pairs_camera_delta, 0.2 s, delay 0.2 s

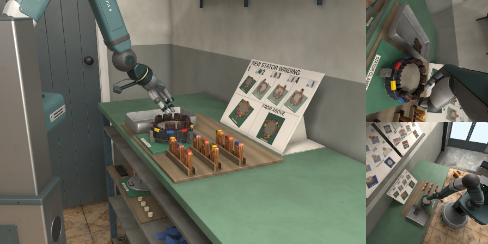R -46 -41 1234, 53 84 5, 32 -26 91, 14, tips 15 26 125, 15 68 126, 6 44 74. Base. Camera 462, -1 -96 -29

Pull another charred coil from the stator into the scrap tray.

position x=+0 y=+44 z=+0 rotation rx=-2.1 ry=-1.2 rz=-3.9 grip=-2 thumb thumb_x=+0 thumb_y=+3 thumb_z=+0 index index_x=+0 index_y=-3 index_z=+0 middle middle_x=+0 middle_y=+0 middle_z=+0 | base forward=+0 left=+0 turn_left=+0.0
